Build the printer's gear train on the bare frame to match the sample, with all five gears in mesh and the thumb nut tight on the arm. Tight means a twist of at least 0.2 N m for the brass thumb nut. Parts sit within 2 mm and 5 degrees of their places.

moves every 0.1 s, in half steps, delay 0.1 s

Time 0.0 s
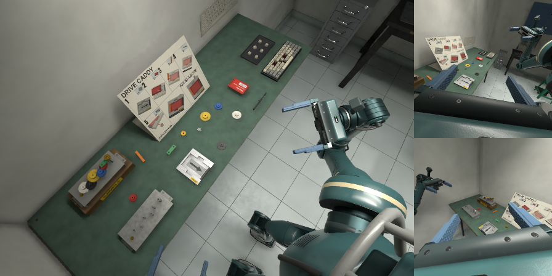C566 R555631315403517484479472594110e619696327 L484654238528513595596503471110e502706154

hold
R500494500 L500494500
R500482500e500482500 L500482500e500482500
R500468500e500468497 L500468500e503466500
R500464500e498466496 L500464500e504462498
R500474500e500474497 L500476500e503474500
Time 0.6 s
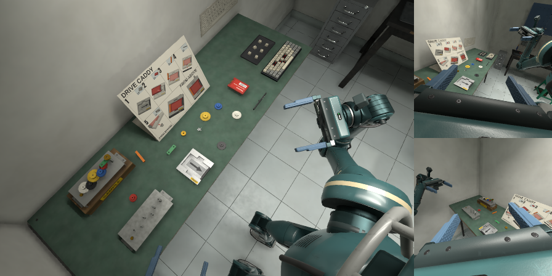C566 R555626315403517484479472594110e619691327 L484648238528513595596503471110e502700154

L500490500
hold
hold
hold
hold
hold
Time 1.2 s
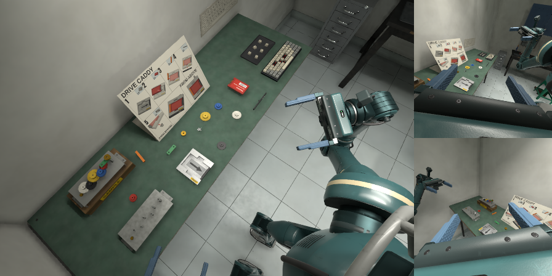C566 R555624315403517484479472594110e619689327 L484647238528513595596503471110e502699154

B500497499
B501494498
B502489497
B503485496
B503481495
B504478494
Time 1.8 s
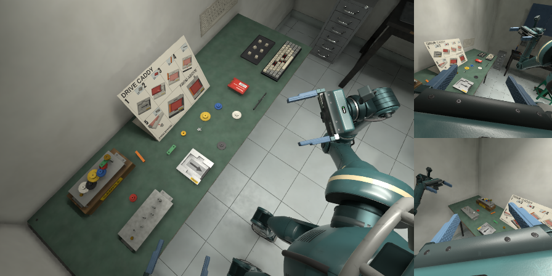C566 R558624321403517485480472594110e623689332 L487647245529513595595503470110e504699161

B504474493
B505471492
B505468491
B506466490
B506464490
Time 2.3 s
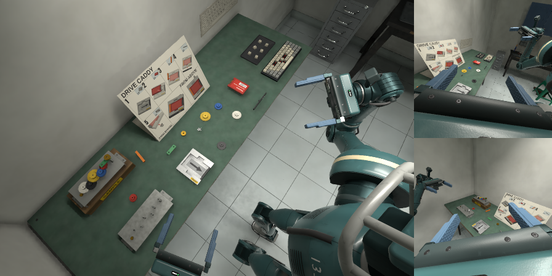C566 R566624335402517487483472594110e631689346 L492647260532513594595503468110e507699178

B506463490
B506461489
B506460488
B506460488
B507460489
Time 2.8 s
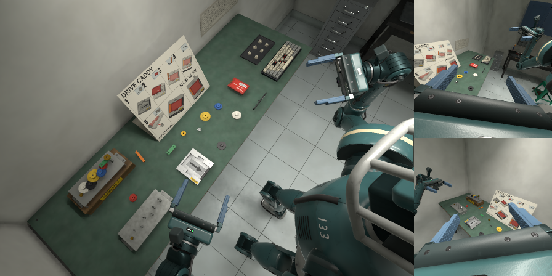C566 R578624355402517491487472595110e644689363 L501647283535513593593503464110e513699201

B507461489
B506462489
B506463490
B506465491
B505467491
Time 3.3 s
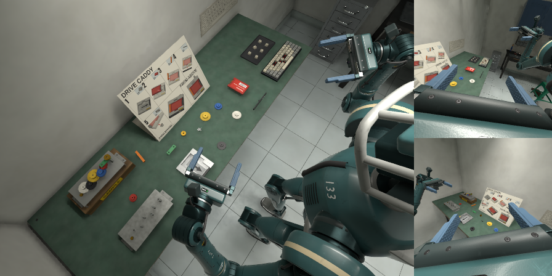C566 R590624374402517495490472596110e656689380 L510647305539513591592503460110e519699222

B505470491
B504473492
B504476493
B503480494
B503483495
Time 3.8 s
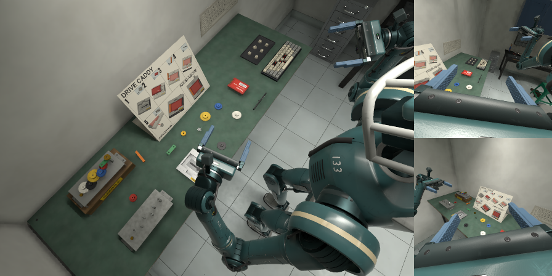C566 R600624389402517498493472596110e665689391 L518647323542513590591503458110e524699237

B502487497
B502491498
hold
hold
hold
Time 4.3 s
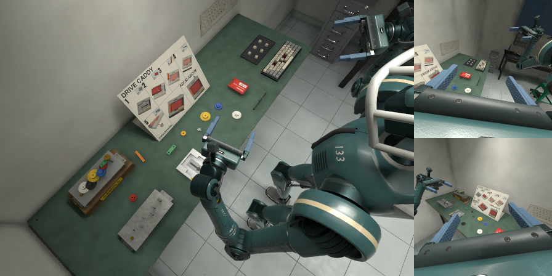C566 R602624393402517499494472596110e667689394 L520647327542514590590503457110e525699241

hold
hold
L501512508497498500460
L503526518494496501460
L507548536489494501460
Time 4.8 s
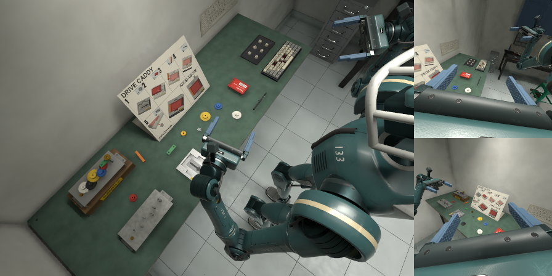C566 R602624392402517499494472596110e667689394 L520649328541515590591502458103e526699241

L508568553483490502460
L509584564479486501460
L510592567477484502460e519514518
L511596569476484504460e520514526
L511594569476486504500e516514531
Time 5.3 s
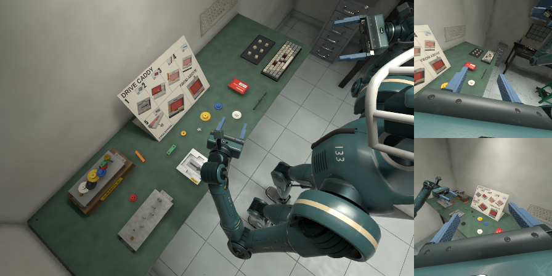C566 R602624392402517499494472596110e667689394 L523668343532530590594497467058e530703245

L512594571475484503500e514512537
L512592571472482503500e515510545
L514592571469482503500e517508552
L514592571469480503500e519506559
L516586569469480503500e518504566
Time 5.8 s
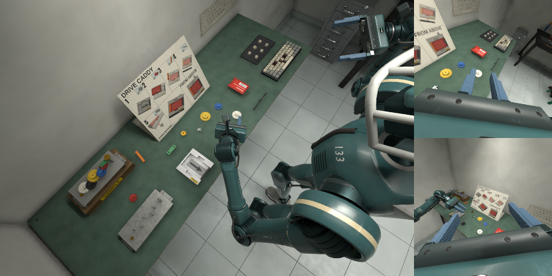C566 R602624392402517499494472596110e667689394 L526695363517554582599493484032e534705257

L518582569466480503500e520500573
L518574566466478503500
L521570563466478503500
L523564557468480505500e503478575
L524560556468480505500e486466571
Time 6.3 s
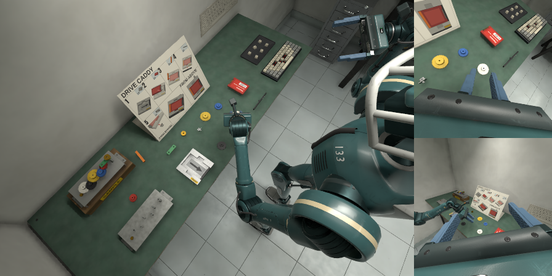C566 R602624392402517499494472596110e667689394 L532714380501576564600495504032e538703276

L522560549469480503500e480458569
L523560542470482502500e487456567
L517548530477486502500e490462554
L512532520485490503500e491470536
L504514508e493484518
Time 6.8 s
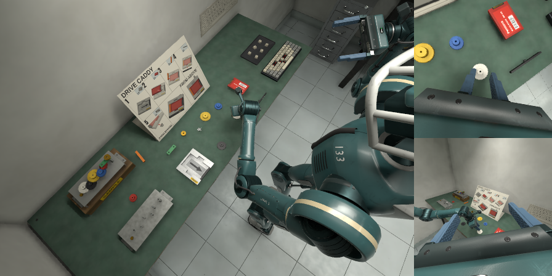C566 R602624392402517499494472596110e667689394 L536727389492588546598500519032e534693291

hold
hold
hold
hold
L497512503498500499497
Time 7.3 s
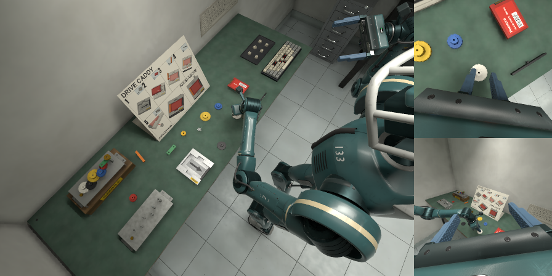C566 R602624392402517499494472596110e667689394 L536728390491589544598500520032e534693292

L492522504e492494501
L491530505e483490499
L489534504e480488499
L495532503e487490500
L496524502e491494498
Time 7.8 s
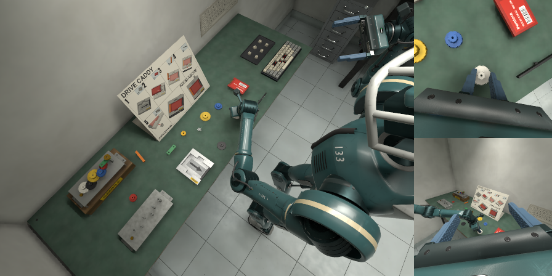C566 R602624392402517499494472596110e667689394 L534736391491590544598500520029e531690292

Le496498499
L498504499
hold
L501500498500500500480
hold
hold
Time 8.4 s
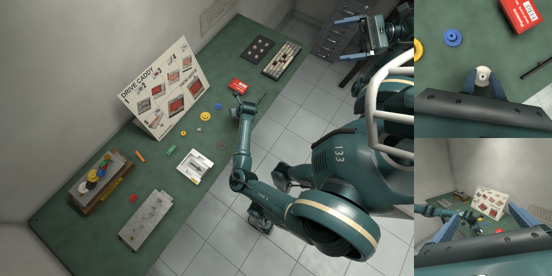C566 R602624392402517499494472596110e667689394 L534737391491589544598500520020e531690292

hold
hold
hold
L500488500
L500472500
L495442496
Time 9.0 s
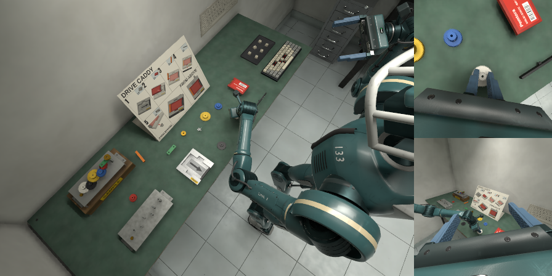C566 R602624392402517499494472596110e667689394 L534733391491589544598500520019e530690292

L489422488500498500500
L469420465500490500500
L450438441498482499500
L435462424498478499500
L429482416500474500500
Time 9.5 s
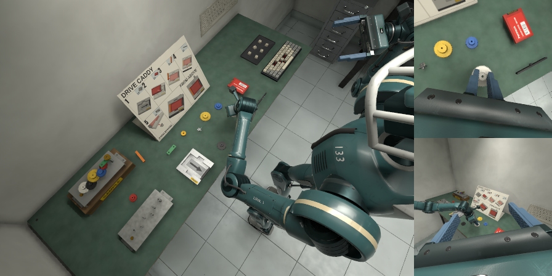C566 R602624392402517499494472596110e667689394 L525718380487590543595500530019e521687284

L427494412500474500500
L426496411500474500500
L426496411498474499500e481508422
L427496412498476499500
L426496411500474500500
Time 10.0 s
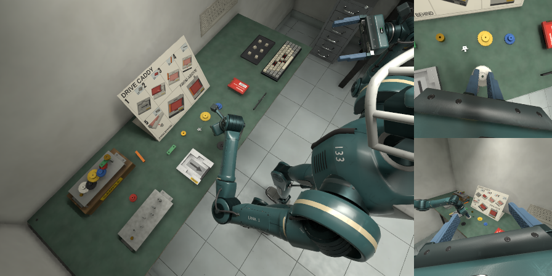C566 R602624392402517499494472596110e667689394 L506716356478590539586499551019e514689264

L426496411499474502500
L427496412499474502500
L426494411500476500500
L427496412500476500500
L426494411500474500500
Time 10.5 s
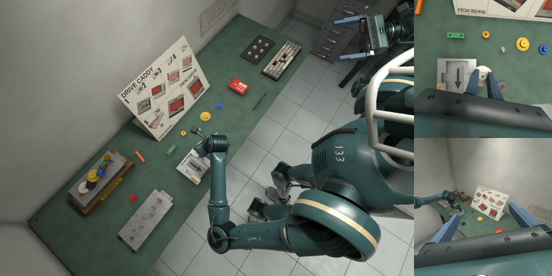C566 R602624392402517499494472596110e667689394 L487715333469589533572500569019e511686243

L428496411498474499500
L427494409500474500500
L428496411499474502500
L430494412499476502500
L428494411500476500500
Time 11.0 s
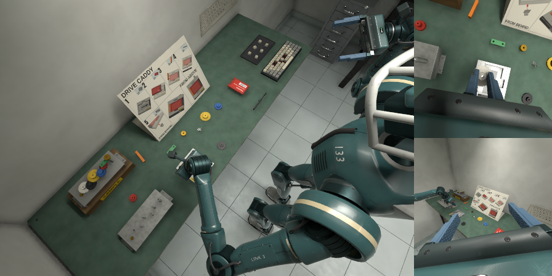C566 R602624392402517499494472596110e667689394 L467713307462589524552500585019e511680226

L427494409500474500500
L428494411500474500500
L428496411500474500500
L428494411499474502500
L427494409499474502500
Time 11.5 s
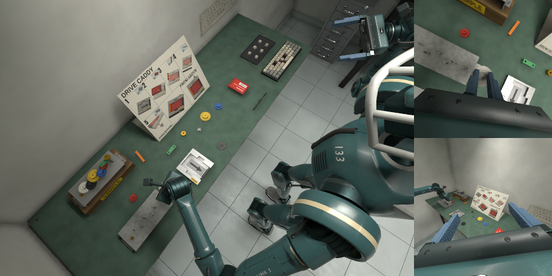C566 R602624392402517499494472596110e667689394 L448712283457589514531500595019e513672214

L428494411500476500500
L431498410500476500500
L431504410500472500500
L431514410499470502500
L440532425499474502500
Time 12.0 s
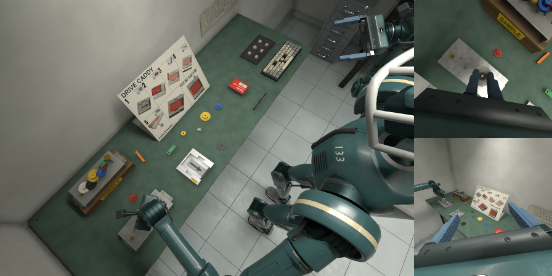C566 R602624392402517499494472596110e667689394 L432712262456590505510500600019e513667210

L451546440499478502500
L470544460500486500500
L484530479500492500500
L494516492
L497508497500498500500
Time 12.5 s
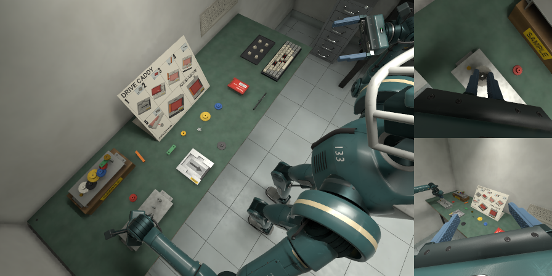C566 R602624392402517499494472596110e667689394 L424721252455589499498500600019e512670213

hold
hold
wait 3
L497504495500504500500
L493508489500508500500
L495512491
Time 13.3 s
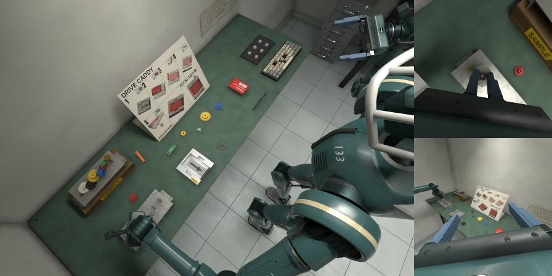C566 R602624392402517499494472596110e667689394 L423722251456590500500500600019e512670213

L497514497
L502516501
L502516501
L500516500
L500516500
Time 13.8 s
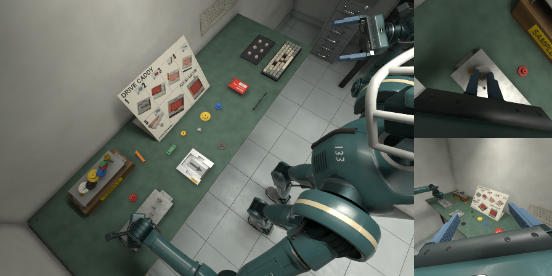C566 R602624392402517499494472596110e667689394 L423727251455590501501500600019e513671213

L500516500
L500516500
hold
hold
hold
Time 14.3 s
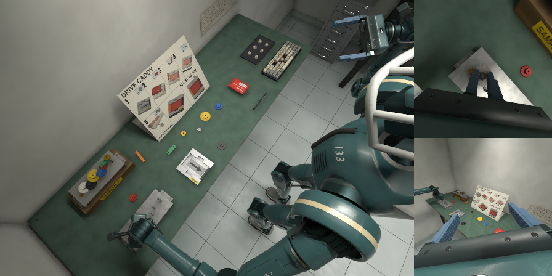C566 R602624392402517499494472596110e667689394 L423729251455589501501500600019e513672214

L500502500500500500515
L500502500500500500506
hold
hold
hold
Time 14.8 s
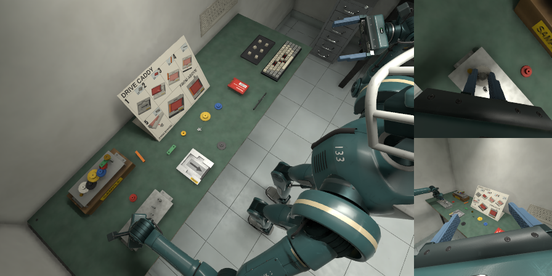C566 R602624392402517499494472596110e667689394 L423729251455589501501500600025e513672214

hold
L500492500e503504500
L500478500
L503456503
L508428506
L524422525500506500505
L546434548500516500500
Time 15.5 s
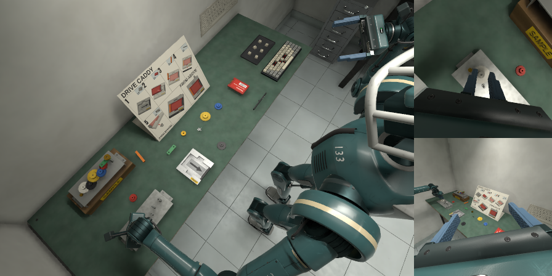C566 R602624392402517499494472596110e667689394 L424718252455589501501500600026e513668211

L568462568498522499500
L577488576498524499500
L582502583500526497500
L581508584500526497500
L583508585500526500500
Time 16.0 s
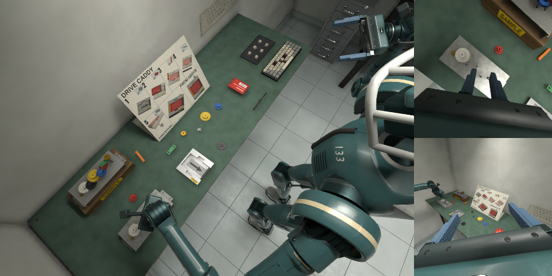C566 R602624392402517499494472596110e667689394 L442711270457590509522500598030e514668208

L582510583500524500500
L582508583500524497500
L582506583500524497500
L582506583501526498500
L582506583500526500500
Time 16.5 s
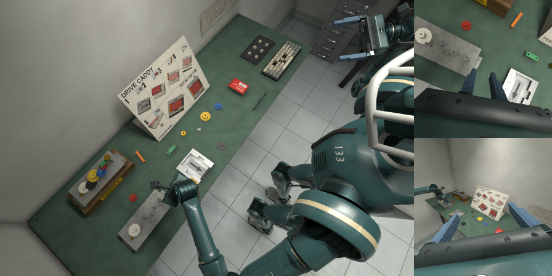C566 R602624392402517499494472596110e667689394 L466714295461590519545500589030e514674214

L581508581498524499500
L582508583498524499500
L582506583501524498500
L584506581501526498500
L584506581500526500500
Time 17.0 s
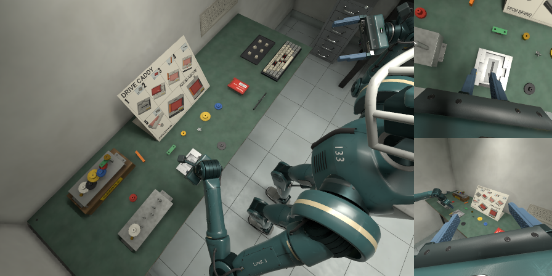C566 R602624392402517499494472596110e667689394 L485715314466590526561500579030e513684229

L585508582498526499500
L582512583498526499500
L579518580501526498500
L576532575501526498500
L566548561500524500500
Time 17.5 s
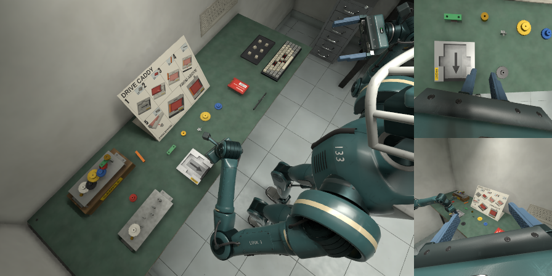C566 R602624392402517499494472596110e667689394 L507718335473591533578500562030e515691247

L549550545500518500500
L530540527501512498500
L514524514501506498500
hold
L502502501
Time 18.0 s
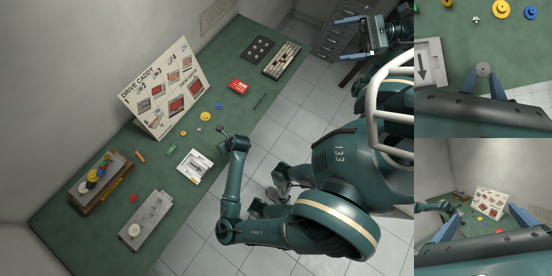C566 R602624392402517499494472596110e667689394 L516728344478591536585500552030e518694252

hold
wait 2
L496508505500500500497
L491518511
L489530517500500500507
L489534517
